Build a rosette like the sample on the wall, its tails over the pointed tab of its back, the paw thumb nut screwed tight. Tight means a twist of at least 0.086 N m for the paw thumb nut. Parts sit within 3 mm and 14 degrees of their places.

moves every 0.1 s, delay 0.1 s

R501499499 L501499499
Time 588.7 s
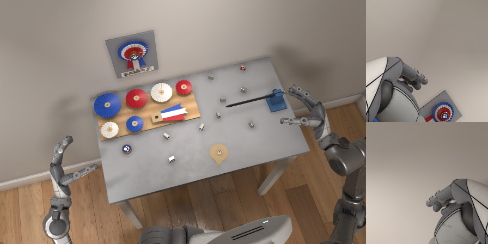C565 R582752382408494538538507592104t509490633i525612635m507613635r489613631e647831311 L416769348571483568571518431104t509510633i525388635m506387635r489387631e428834233

B498504501
B493514504
L498500498 B487527508
B481539512
R494498498 B477547514
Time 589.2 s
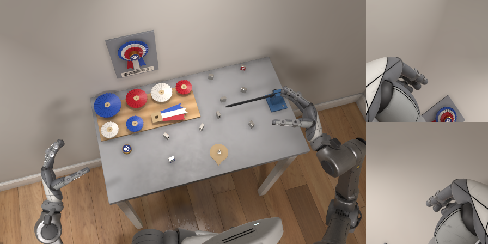C565 R572752381407493536536507593104t509490633i525612635m507613635r489613631e640831310 L407769343570483570572518433104t509510633i525388635m506387635r489387631e422834230

B476551515
B476550515
B478545514
B482536512
B488524508
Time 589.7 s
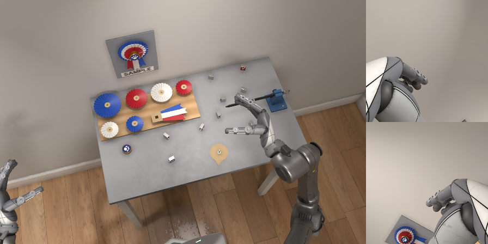C565 R538752374405494532531507595104t509490633i525612635m507613635r489613631e608831307 L375770329566483573575518436104t509510633i525388635m506387635r489387631e396834215

B495511503
hold
hold
hold
hold
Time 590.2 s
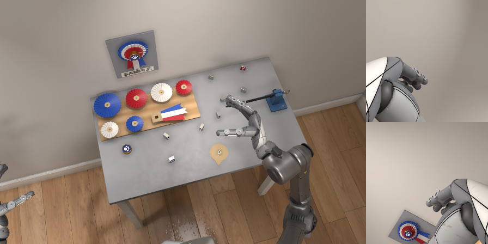C565 R531752373405494530530507595104t509490633i525612635m507613635r489613631e601831306 L369769325565483574576518437104t509510633i525388635m506387635r489387631e389834211

hold
hold
hold
hold
Lr500507501
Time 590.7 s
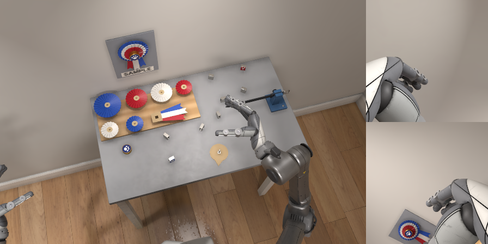C565 R530752373405494530530507595104t509490633i525612635m507613635r489613631e601831306 L368769325565483574576518437104t509510633i525388635m506387635r489387631e389834211

Lr499535497
Li501500500r500565471
Lr500558448
Lr503531446
Lr501507467
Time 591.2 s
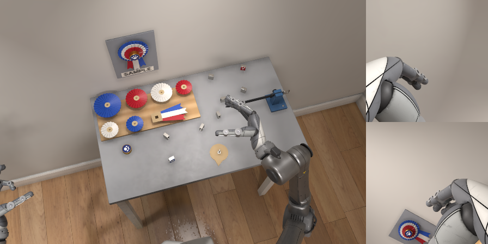C565 R530752373405494530530507595104t509490633i525612635m507613635r489613631e601831306 L368769325565483574576518437104t509510633i526388635m506387635r489455592e389834211

hold
Lr500500497
Rm500499500
Ri498500500m499487501r500493501
Ri495500500m498454486r499465497
Ri493500499m499442464r500435471
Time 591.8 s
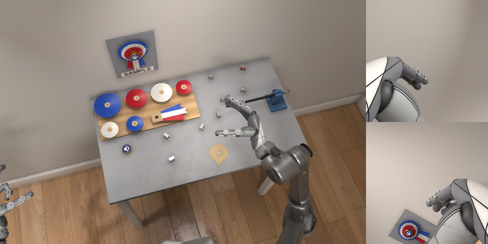C565 R530752373405494530530507595104t509490633i525612635m506610636r489612632e601831306 L368769325565483574576518437104t509510633i526388635m506387635r489456572e389834211

Ri494500499m501452451r500442448
Rm502479463r503469446
Rm501494483r501494467
Ri499500500m501498493
Rm500500495
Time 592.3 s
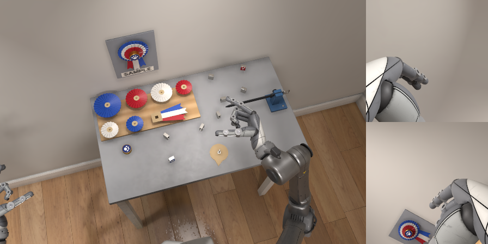C565 R530752373405494530530507595074t509490633i517612634m507547586r489544575e601831306 L368769325565483574576518437104t509510633i526388635m506387635r489456572e389834211

hold
hold
hold
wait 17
R497503497501499502500t501505501i500492502 L501500502499503497500t501495501i500504501m500503500
R493507496502497505500t501508501i500488502 L501502505497506493500t501492501i500507501m500507500
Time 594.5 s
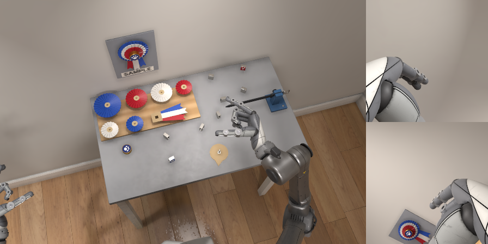C565 R530752372405493530530506595073t509490633i516612634m507547581r489544572e601831306 L368769325565483574576517437104t509510633i526388635m506387635r489456572e389834211

R489512493502494510500t502511501i500486501 L502505511494511488500t502489500i500510500m500510500
R487516489502493516500t502511500i500489500 L503506516491516483500t502489500i500510500m500511500
R489518486501492523500t502509500i500491500 L505508520487519477500t502490500i500510500m500511500
R493519483499492528500t502509500i500491500 L506510523484520472500t502491500i500510500m500511500
R501520482495491533500t502509500i500490500e466533447 L508511526481520469500t502490500i500510500m500511500e466468507
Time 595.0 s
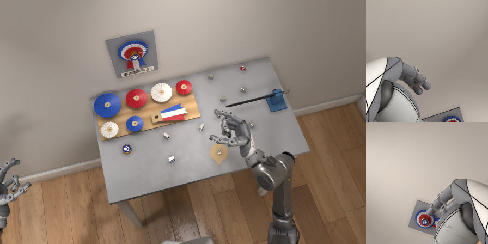C565 R524758368407470520518510598050t511505634i516594636m507547581r489544572e588845294 L370772332575472560559488420078t511495634i526402636m506401635r489456572e379827213

R508518483490489536500t502510500i500490500e485522448 L510512527478518468500t501496500i500509500m500506500
R513517484486486536500t502509500i500490500e493514455 L513512527477514469500t500492500i500502500m500504500r500500499
R515515485484482534500t502509500i500489500e495510462 L515511527477510470500t500501500i500500499
R515513486482478532500t501508500i500494500e494508470 L516510526478506471500t500497500i500502500m500504500
R514510486482475531500t501508500i500494500e496505475 L517509526479503472500t500492499i500506499m500505499
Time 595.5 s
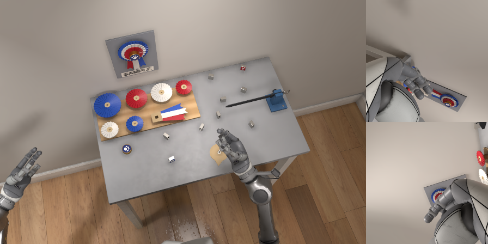C565 R530766358442420514476534591026t513520634i516577636m507547580r489544572e579857268 L376779349565447554504431428058t513486634i526411635m506412635r489456571e363811219

R514507487483473529500t502508500i500496500e499503479 L519507525481501473500t501479497i499512499m500510498r500500497
R513506488483471527500t500505499i501489498m500500499r500500499 L520505525482500473500t500500501i500501500m501500500r500500501
R512505488482470526500t500499500i500498500m500500499r501500500 L521502526482498472500t499507501i500497501r500500501
R511505490481471524500t500501500m500499500 L523499527483497471500t498511501m500495501
R509506494480472522500t500505499i500498499m500499500 L524496528484496470500
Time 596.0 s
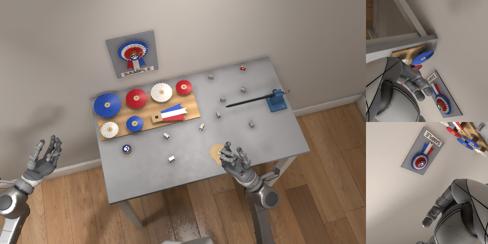C565 R538770353479406527419532549015t515527634i517569635m507547580r489544571e579859257 L385782365534441573461420455050t513482634i526416636m507415635r489456571e354801228

R507508498478474520500t500503500i499502500m500500501 L524494529484495470500
R504510503475477518500r499500500 L525493529483495470500
R502511506474479517500 L525493527482495470500
R501513508473482517500i500501500 L524493525481494470500
R499514510472485516500 L523494523481493471500
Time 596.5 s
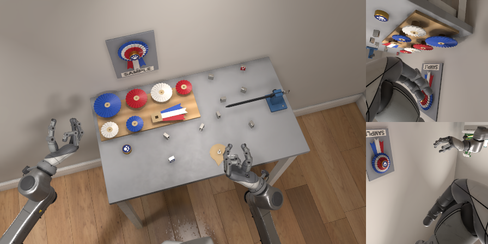C565 R541776356492422562400507497014t515529634i516572636m507547581r489544571e589856253 L396781382496460591423443472053t513484634i525415636m507414635r489456571e348797247

R497514511471487516500 L523495520480492473500e496491543
R496513511472489516500 L522497517480491474500e498490543
R496511511473491515500 L520498512480490475500e499487540
R495509510474493515500 L518499509479490476500e500486538
R495507510475495515500 L517500505480490478500
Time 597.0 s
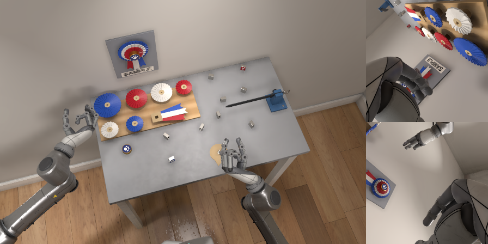C565 R539785364493463593406470481014t515529634i517572635m507547581r489544571e601851254 L405783392469504595407478471053t513484634i525415636m507414635r489456571e346793270

R495504511476496515500 L517501503480490479500
R495502512478497513500 L517501501481490479500
R495500512479498511500 L517501500482490479500
R494499513480500508500 L519501500482491479500
R494500514480501505500 L521501500483492479500
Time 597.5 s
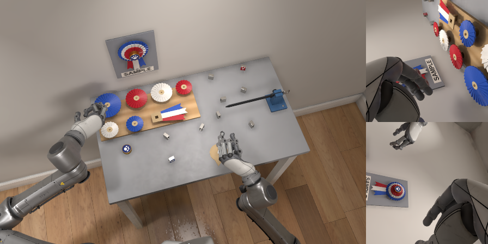C565 R536789372492504600418442496014t515529634i517572635m507547581r489544571e608845265 L414786393463551578410503456053t513484634i525415636m507414635r489456571e348788288

R495502514479502502500 L524500501484493479500
R496505514478502499500 L526500503485494478500
R498509513477503496500 L529501505486494478500
R500513512476505494500 L531502507487493478500
R503517508474506492500 L534505509488492479500
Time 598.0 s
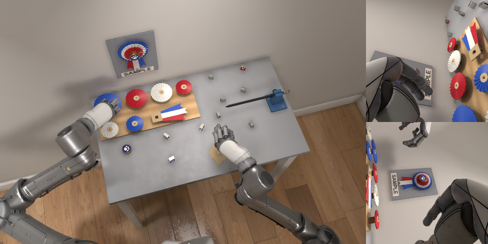C565 R533795380497544590419447524014t515529634i517572635m507547581r489544571e618831286 L429789395482582554423522440053t513484634i525415636m507414635r489456571e355790304

R505520504472506491500 L536508512489490480500
R506522500471506492500e505464536 L538511515491488482500
R505523496470506493500e498471532 L539515517492486484500
R500521491471506496500 L538518516494485486500
R496518488473506499500 L535519513496484489500
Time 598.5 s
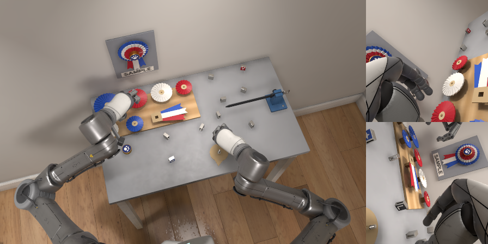C565 R536810379515582555418480553014t515529634i517572635m507547581r489544571e621812306 L450796402503594535449532420053t513484634i525415636m507414635r489456571e372803321

R493514486476505501500 L530517510498485492500
R492509488481504502500 L525513507501487495500
R493506491487503502500 L517509503502490497500
R495503494492502502500 L510505501501494499500
R497500497 L505501499501497500500
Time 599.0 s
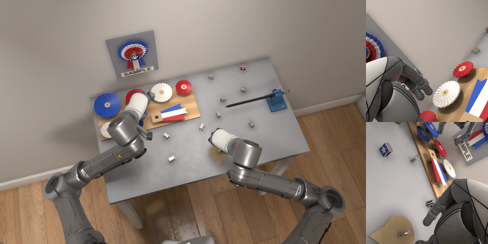C565 R533817372516596521423499563014t515529634i517572635m507547581r489544571e617806315 L463804407507594534474535410053t513484634i525415636m507414635r489456571e390815329

R499499499499501501500
hold
R500499499500500500500
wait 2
L499499499
R500499498
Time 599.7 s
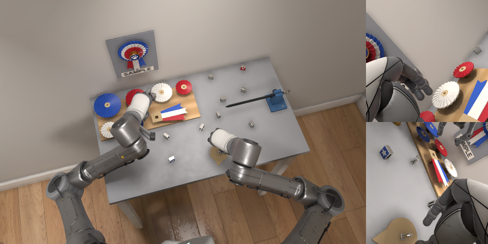C565 R532817372516597519423500564014t515529634i517572635m507547581r489544571e616806315 L464805407506594535475535410053t513484634i525415636m507414635r489456571e392816330

hold
hold
hold
R500506499
R500513498
R500516498
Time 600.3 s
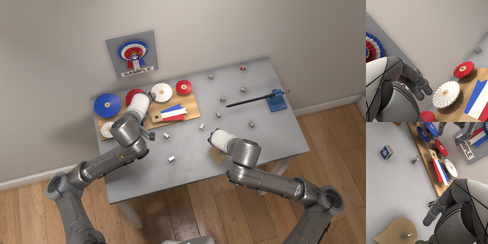C565 R532818372516597519423500564014t515529634i517572635m507547581r489544571e616807315 L464805407506594535475535410053t513484634i525415636m507414635r489456571e392816330

R500516499
R500513499
R500509499
R500504499
hold
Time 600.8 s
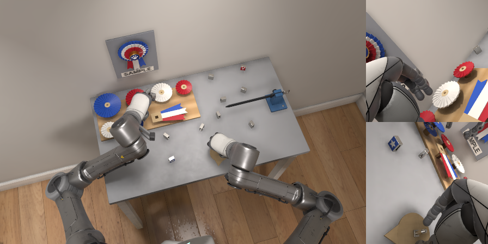C565 R532826371516597519423500564014t515529634i517572635m507547581r489544571e616812311 L464805407506594535475535410053t513484634i525415636m507414635r489456571e392816330

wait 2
Rt501503500i500497500
Rt501504500i500496500
Rt501504500i500496500
Rt501504500i500495500
Ri500495500
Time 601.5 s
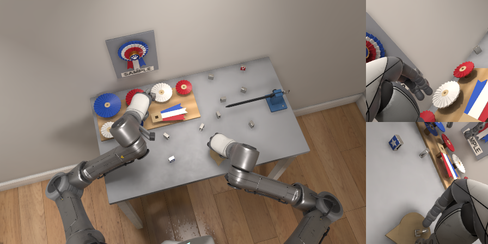C565 R532826371516597519423500564009t516533634i517568635m507547581r489544571e616812311 L464805407506594535475535410053t513484634i525415636m507414635r489456571e392816330

Rt500503500i500495500
Rt501503500i501495500
Rt501503500i501495500
Rt501503500i501495500
Rt500503500i500495500
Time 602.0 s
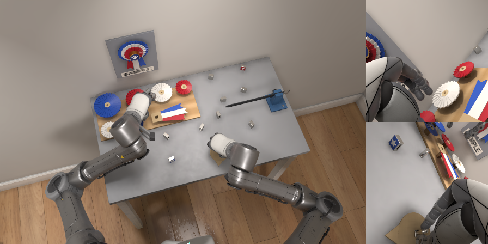C565 R532826371516597519423500564001t516537634i518561636m507547581r489544571e616812311 L464805407506594535475535410053t513484634i525415636m507414635r489456571e392816330

Rt500503501i500495500
Rt500501500i500497499m500500499
Rt500506498i501493497m500500498r500500498
Rt501511496i502490496m500500496r500500497
R500499499t501514495i501492496r500500497
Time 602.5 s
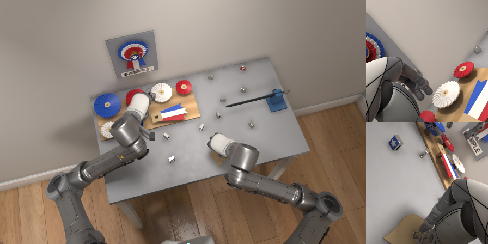C565 R532826371516597519423500564000t516537635i518556636m507547580r489544571e616812311 L464805407506594535475535410053t513484634i525415636m507414635r489456571e392816330

R500496499t501514495i501494497m500500497r500500497
R500493499t501512496i501494497m500500497r500500497
R500489499t501512496i501494497m500500497r500500497
R500490499
Rt501512496i501494497m500500497r500501497
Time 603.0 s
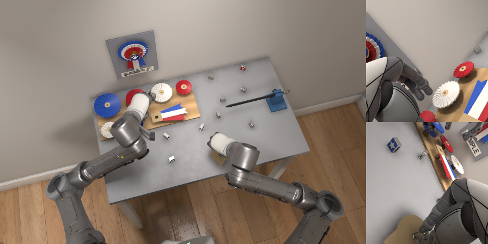C565 R532824371515597519423500564000t516537634i518554635m507547575r489544566e616811312 L464805407506594535475535410053t513484634i525415636m507414635r489456571e392816330

R500498499
Rt501513496i501495497m500500497r500501497
Rt502513496i501495497m500500497r500501497
R498498500500497500500
R493495500499492500500t502513496i501495497m500501498r500501498
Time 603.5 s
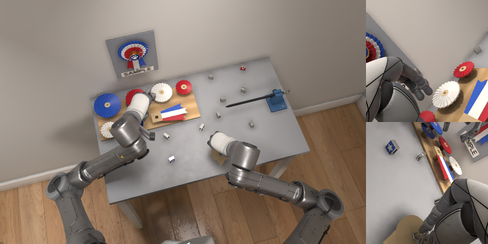C565 R532822371516597519423500564000t516537634i518554635m507547570r489545562e616810313 L464805407506594535475535410053t513484634i525415636m507414635r489456571e392816330

R490494500498487501500
R490495501498484501500
R491497500499483501500
R491498500499482501500
R490498500499482501500
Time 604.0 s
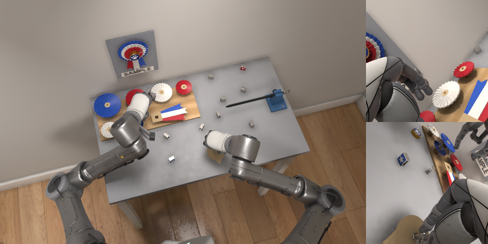C565 R527821372510598520410501544000t516537634i518554635m507548569r489546560e617805316 L464805407506594535475535410053t513484634i525415636m507414635r489456571e392816330

R490498501499483501500
R490498501499483501500
R491499500499482501500
R491499500500482501500
R491499500500483501500
